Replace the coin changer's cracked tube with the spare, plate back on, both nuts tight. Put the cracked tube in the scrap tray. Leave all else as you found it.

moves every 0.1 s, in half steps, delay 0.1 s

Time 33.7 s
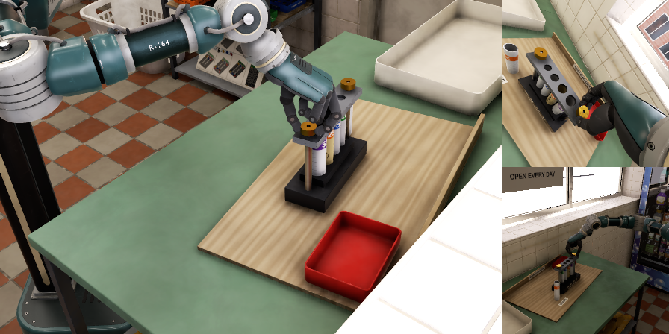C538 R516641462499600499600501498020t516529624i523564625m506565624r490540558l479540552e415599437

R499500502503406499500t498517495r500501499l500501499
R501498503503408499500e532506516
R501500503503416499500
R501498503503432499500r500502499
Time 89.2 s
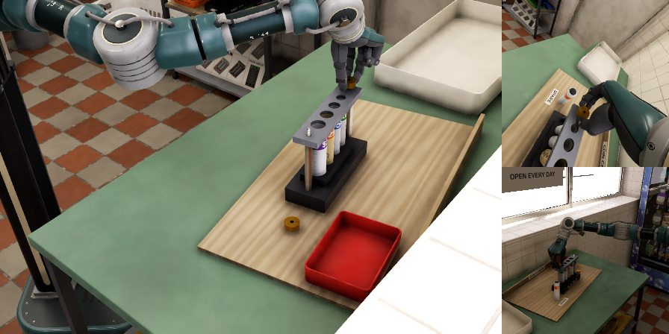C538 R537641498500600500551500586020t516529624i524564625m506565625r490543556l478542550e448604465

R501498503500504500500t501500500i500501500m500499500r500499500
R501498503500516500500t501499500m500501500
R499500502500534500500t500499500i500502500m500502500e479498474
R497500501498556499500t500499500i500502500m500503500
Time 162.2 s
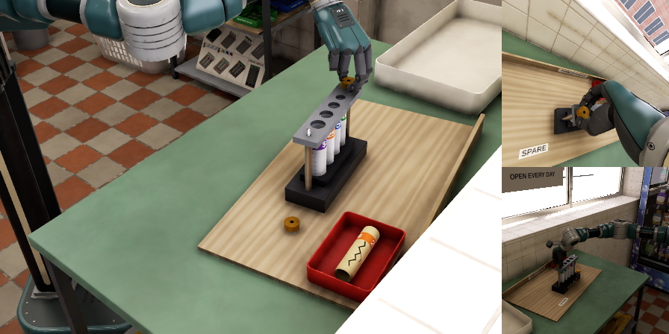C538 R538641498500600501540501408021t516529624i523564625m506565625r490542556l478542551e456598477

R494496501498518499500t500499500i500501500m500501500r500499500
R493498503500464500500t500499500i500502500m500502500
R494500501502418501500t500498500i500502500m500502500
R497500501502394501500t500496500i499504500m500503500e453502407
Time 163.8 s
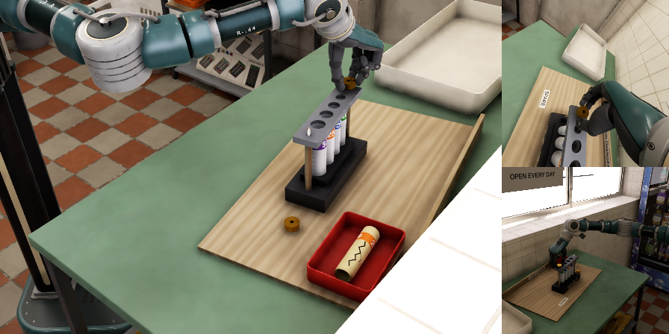C538 R537641498499600500570500572024t515527624i524566625m506566626r490540566l479539560e444602460

R498498503498518499500t501513496i499496499m500494498r500500497l500500497
R497498501498562499500t501518495i499494498m500492497
R496498502498584499500t501516495r500500497l501500497
R498498503498592499500t501516496i499494499m500491497r500500497
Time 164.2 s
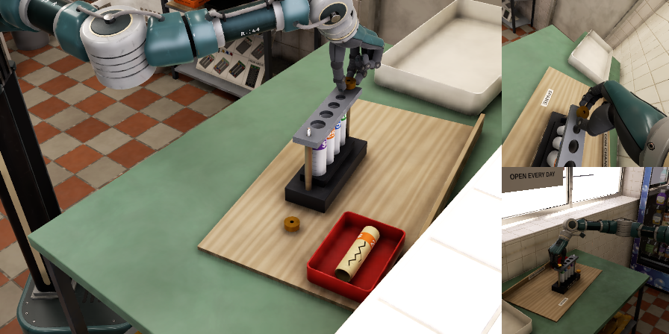C538 R537641498500600500576500565020t515529624i524564625m506564625r490540564l479539557e442600457

R498498503498594499500r500500497l501501498
R499498502498594499500r500500497l500500498
R499498502498598499500i499494498r500500497l500500498
R499498502498608499500
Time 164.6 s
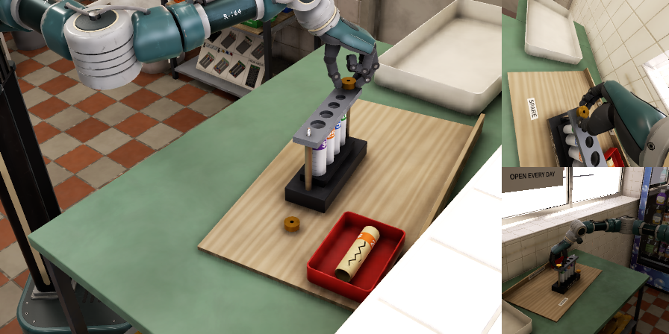C538 R537641498500600500600500506020t515529624i524564625m507564625r490540560l479540554e441597456

R499498502498616499500t502514496r500501498l500501498
R498498503498620499500
R496496502498620499500
R496496502498622499500t501515495r500501499l500501499e563496604
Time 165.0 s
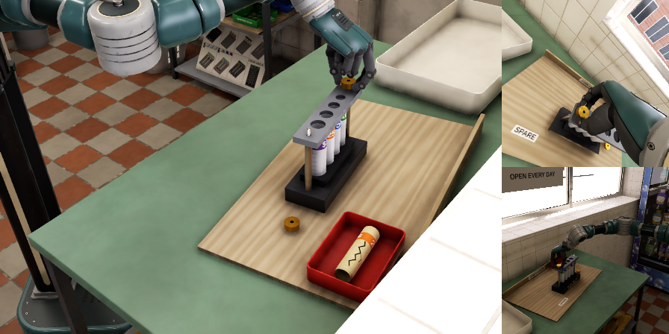C538 R537641498500600500575500434020t516529624i524564625m507564625r490540558l479540552e451597469

R496496502498612499500t501508498i499497499m499495498
R496496502498592499500t500501500i500499500m500499500r500500501l500500501
R496496502500552500500t500499500i500501500m500501500r500499501l500499501
R496496502499498502500t500499500i500501500m500501500
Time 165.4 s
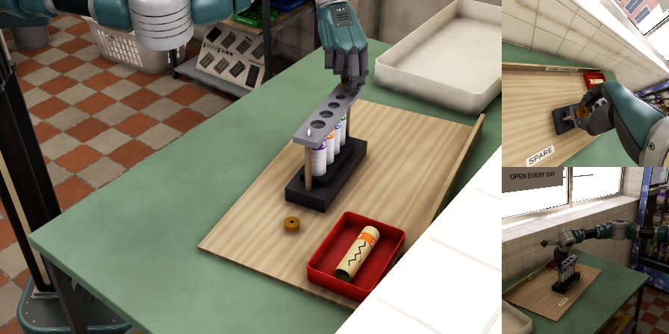C538 R538641498501600500520500402022t516528624i524565625m506565625r490541557l478541552e458597483

R496498502502446501500t500498500i500502500m500502500
R496500499502406501500t500497500i500502500m500502499e460500412
R497500501502386501500t500496500i500504500m500505499r500500502l500500502
R497500501500380500500m500503500r500499503l501498503e439498403
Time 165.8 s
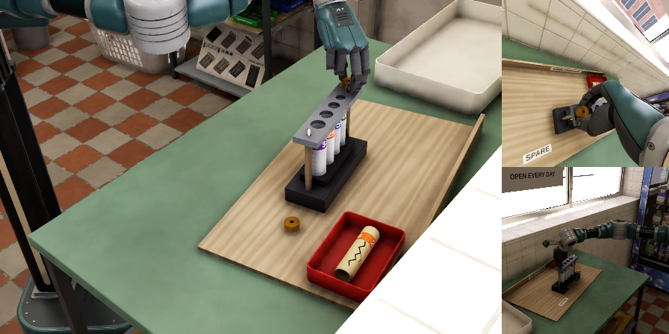C538 R537641498500600500544500410027t515526624i524567625m506568626r490540558l478540552e455597476

R498500503502380501500r500501504l501498503
R498500503502380501500r500500504l501499503
R498498503503386499500r499501503e456506450
R499500502503394499500r500500502l500500502
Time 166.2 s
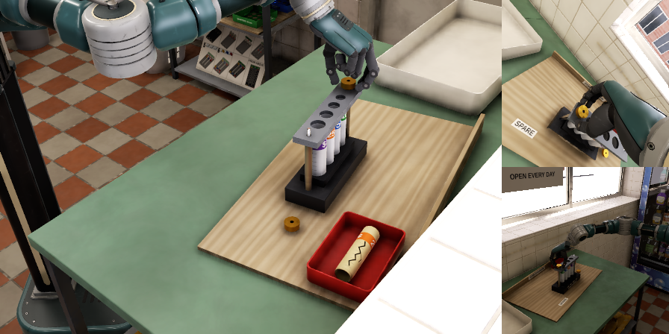C538 R537641498499600499596501471032t515523624i524570625m506571625r491540563l479538556e444597459

R499498502503402499500t500501500i500499500m500498500r500500502l500501503
R499500502503406499500t500505500i500495500m500495500r500500502e500512500
R499498502503406499500m500495500
R498496503503408499500t500505500i500495500m500495500
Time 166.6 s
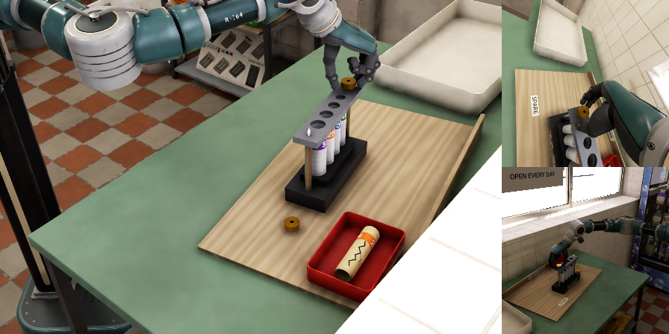C538 R537641498500600499589501546027t515526624i524567625m506567626r490540566l479539560e441599456

R497498505503418499500t500501500i500499500m500499500
R497498505503432499500t500507498i499497499m500497498r500500499l500500499
R497498505500460500500t500514496i499495498m500494497r500500497l500500497
R498498503500484500500t500516495i499494498m500493497l501500497
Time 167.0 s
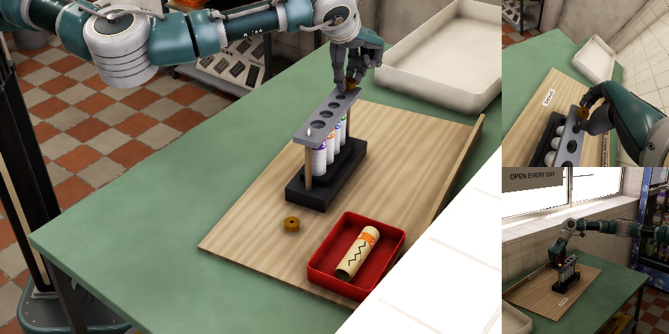C538 R537641498500600500557500582023t516527624i524565625m506565625r490540566l479539560e446601462

Rr500500497
Rt500516495i499494498m499492497r500500497l501501498
Ri499494499l500500498
R498498503498516499500t499516496r500500497l500500498
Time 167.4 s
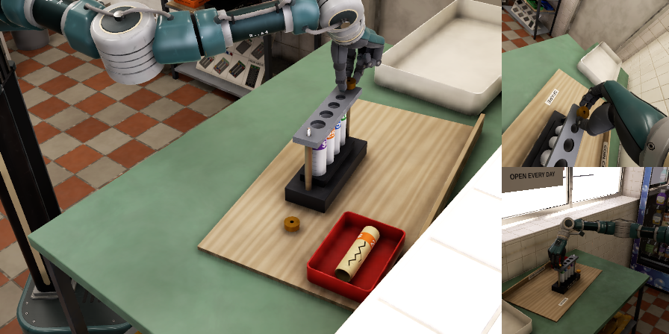C538 R537641498500600501552500586020t517529624i523564624m506565625r490540562l479540556e447601464

R499498502498540499500l500500498
R499498502498566499500t499516495m500493498r500501497l500501498e465488458
R497498501498584499500t500514496i500496499m500494498l500501498
R499498502498592499500t500511497i500497499m500495499r500501498l500501498
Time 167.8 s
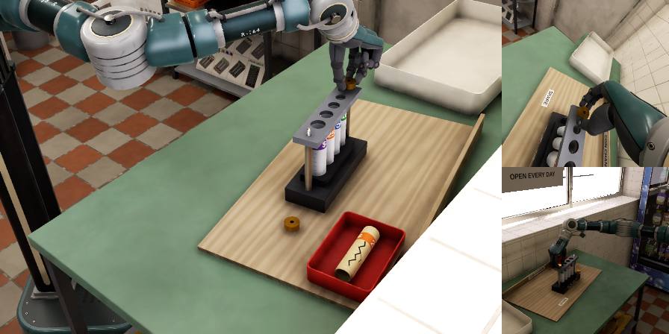C538 R537641498500600500575500566020t515529624i523563625m506565625r490541558l479541553e442599457

R499500502498594499500t501512497m500494498l500501498
R499498502498594499500t501513496i499496498m500493497r499501499
R499498502498598499500t501516495i499494498m500491497
R499498502498606499500r499501499
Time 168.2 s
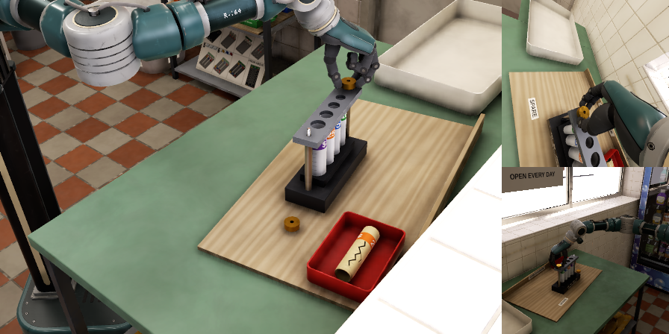C538 R537641498500600500600500508020t515529624i524564625m506565625r490542557l478542551e441596456

R499498502498614499500r500502499
R499498502498618499500t502515496
R497496501498622499500
R497496501498622499500
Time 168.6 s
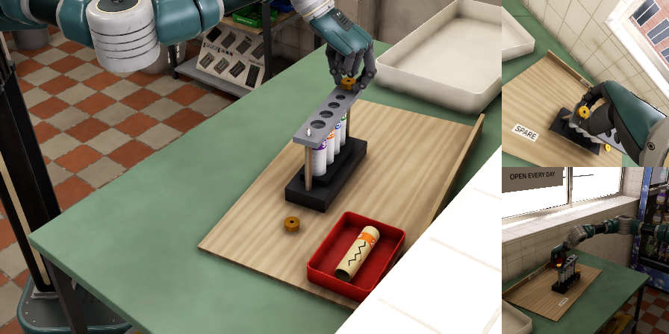C538 R538641499500600500583500444020t514529624i524563625m506565625r490543556l478542551e448595464

R496496502498614499500t501509497i499496499m500495498e558500608
R495496504498594499500t500502500i500499500m500499500
R493496503497556501500t500499500i500501500m500501500
R494498501499502502500t500499500i500501500m500501500
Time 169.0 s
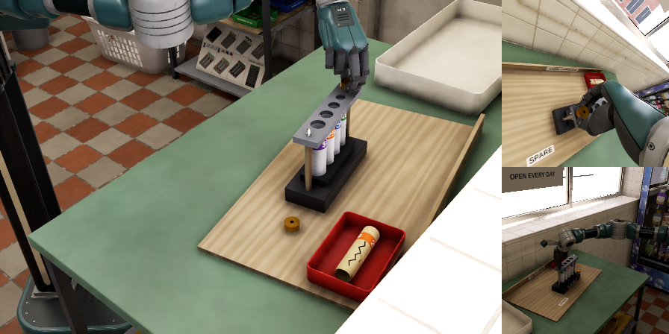C538 R538641498500600500514500401022t515528624i524564625m506566626r490543556l478542551e460596486

R496498499502450501500t500498500i500502500m500502500
R497500498502408501500t500497500i500502500m500502500e458496410
R497500501502388501500t500496500i500503500m500503500
R496500502502380501500
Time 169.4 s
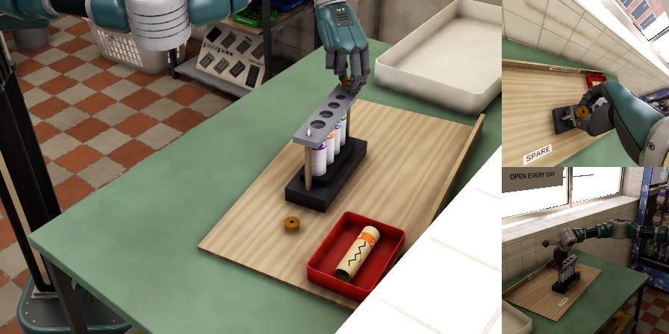C538 R537641498500600500542500409026t515526624i524567625m506568626r490543556l478542551e456596477

R498500503503378499500r500499502l500499501e440502413
R498500503503380499500i499501500m500501499r500498506l501498505
R498498503503384499500r500499504l500499504e455504449
R499496504503394499500i500501500r500498506l500499503
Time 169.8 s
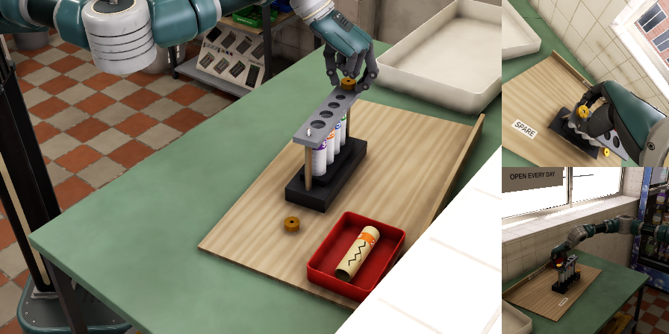C538 R537641498499600500598501478031t515523624i524569625m506571625r490542560l478540554e442596457

R499498502503402499500r500499505l501499505
R499502502503406499500t500505500i500496500m500496500r500499505
R499496502504408498500
R498498503503410499500i500496500m500496500l500500501
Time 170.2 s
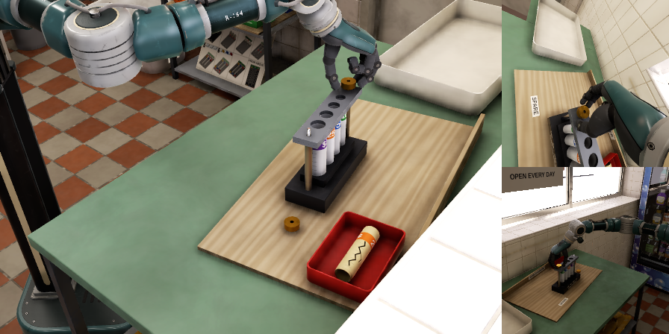C538 R537641498499600500590501544027t515526624i524568625m506569625r490540566l479539559e441599456

R498498503501418498500t500504500i500496500m500496500e532510538
R498498503501432498500t501504499i500499500m500499500r500500499
R498496503501478498500t501510497i499497499m500497498r500500497l500500498
R498498503500528500500t500517495i499494498m500495498l501500497
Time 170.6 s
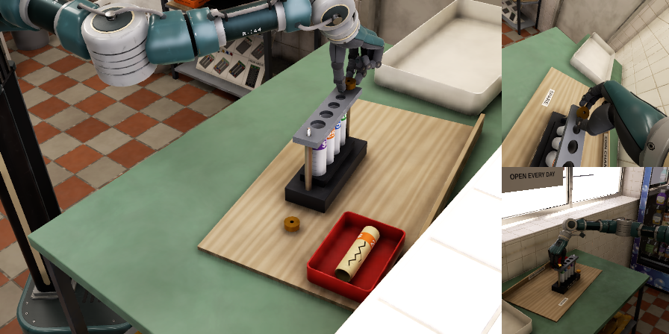C538 R537641498500600500557500582023t517527624i524565625m506566625r490540566l479539560e446600462

R497498501498566499500t500517495m500495498r500500497
R499498502497582498500t501517495i499493498m500493498r500500497l501501497e473480465
R499498502498590499500r500500497
R499498502498590499500r500500497l500500498
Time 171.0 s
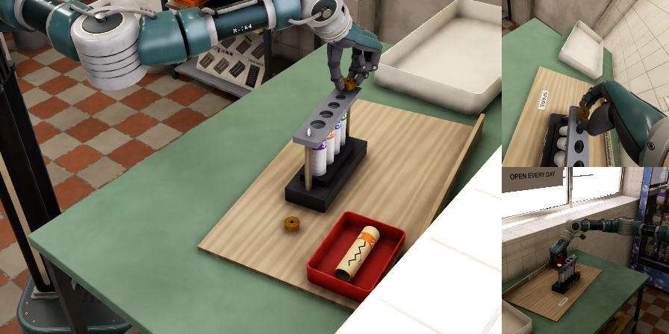C538 R537641498500600500583500556020t516529624i524564625m506565625r490540562l479539556e441598456

R499498502498590499500r500500497l500500498
R499498502498596499500
R499498502498606499500r500501497l500501498
R497498501498614499500
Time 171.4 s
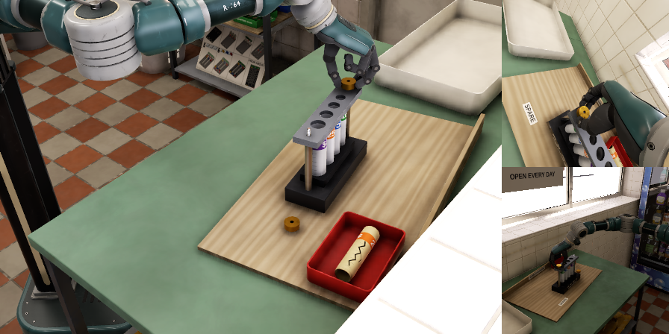C538 R537641499500600500600500498020t516529624i524564625m506565625r490540559l479540553e441595456

R497498501498620499500
R497496501498622499500t502516496m499492497r499501499l500501499
R497496501498622499500
R494496501498612499500t501509498i499496499m500496499r500501500
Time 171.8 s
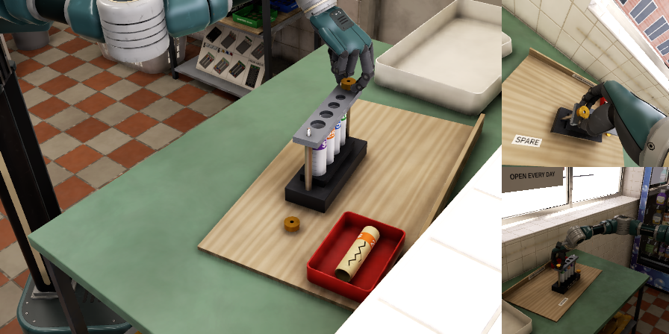C538 R538641498500600500559500420020t516529624i524564625m506565625r490541557l478541552e454595474

R494496501497592501500t500501500i500499500m501500500r501499500l500499501e541498594
R493496503499552502500t499499500i500501500m501501500
R494496501500496500500t499499500i500501500m500502500
R496500499500444500500t500498499i500502499
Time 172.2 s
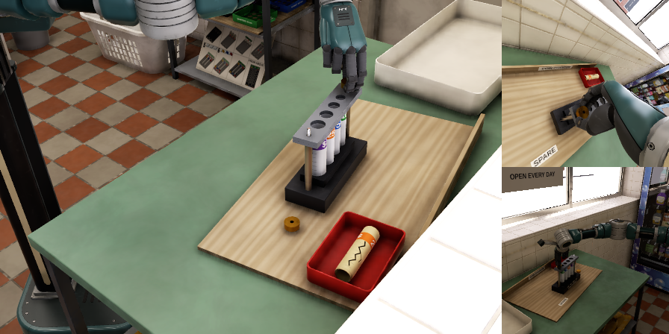C538 R538641498500600500511500401023t516528625i524565625m507567625r491541557l478540552e460594486

R497500501500406500500t500497499i500502499m500502499
R499500502502386501500t500497500i500503500e448498404
R498500503502378501500m500502500r500500502l501500501
R498500503502378501500t499498501r500500504l501499504
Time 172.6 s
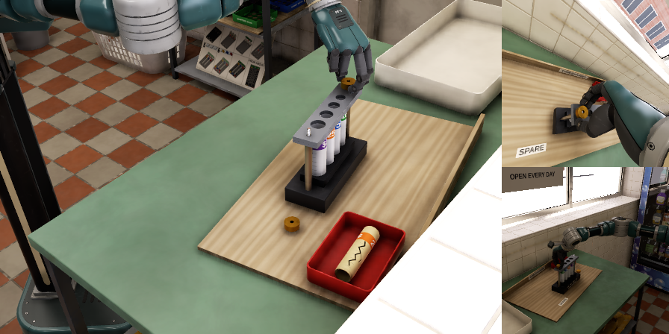C538 R537641498500600500561500420029t516525624i524568625m507569624r491541557l478540552e453594471

R498500503503380499500t499499500i500501501m500501501r499500507
R498498503503386499500
R498498503501396498500i500501500r500500504l500500502e470496466
R499496504503404499500t500501500i500498500m500499500r500500503l500500503
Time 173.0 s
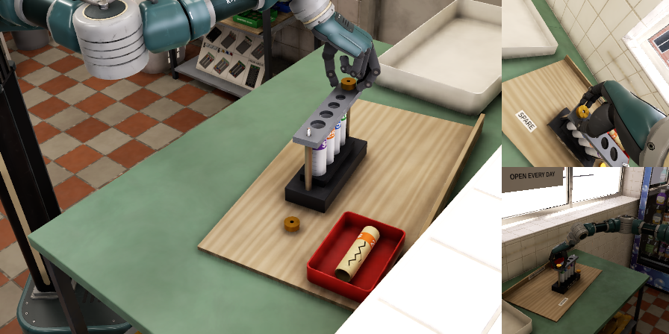C538 R537641498499600500599501489032t515523624i524570626m507570625r490540563l479539556e442596457

R501494503503408499500t500505500i500494500m500495500l500500503
R499496502503410499500m500495500
R499500502503412499500t500505500i500495500m500495500
R498498503503418499500t500501500i500498500m500499500
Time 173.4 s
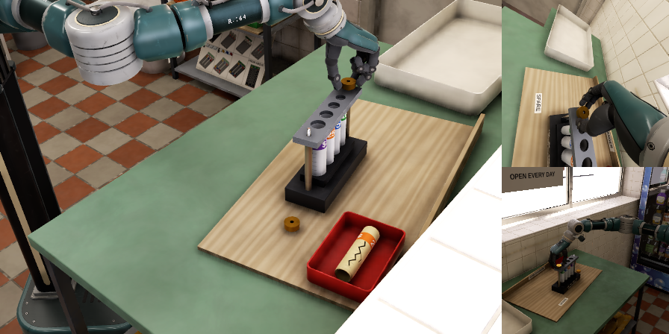C538 R537641498499600499586501551024t515527624i524565626m507567626r490540566l478539559e441597456

R497498505501428498500t500506498i499495498m500497498r500500499l500500499
R495498504501454498500t500514496i499493497m499495497r500500497l501500497
R496498502501480498500t500517495i499493497m499493497
Ri499494498m500495498r500500497l501501497
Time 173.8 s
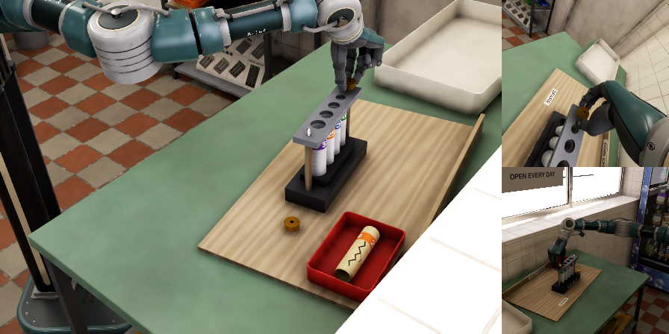C538 R537641498500600501552500585020t516528624i524563625m506564624r490540564l479539558e447600463

Ri499493498m500494498r500500497
Rr500500497l500500498
R498498503497512501500t499510497i499495499m500496499r500500497l500500498e498490496
R498498503497536501500r500500497l500500498
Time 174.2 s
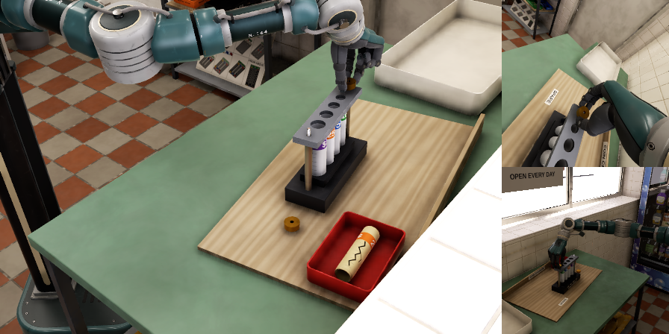C538 R537641498500600501552499586020t516528624i524563625m506564624r490540561l479540555e447600463

R499498502498560499500t499511497l500501498
R499498502499578497500i499496499r500501498l500501498
R502498501498586499500
R502498501500590500500t501512497r500501498l500501499
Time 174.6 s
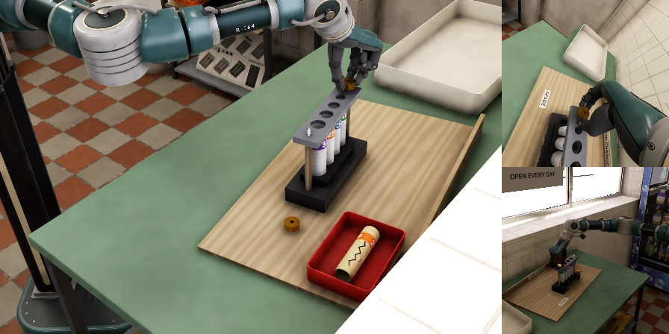C538 R537641498500600500578500562021t514528624i524563625m506565625r490540558l478541552e442598457

R502498501500590500500t501514496i499495498m500495498r499501499l500501499
R499498502498592499500t502516496i499494498m500494498
R499498502498600499500i499493498r500501499
R500498500498610499500m500493498r500502499
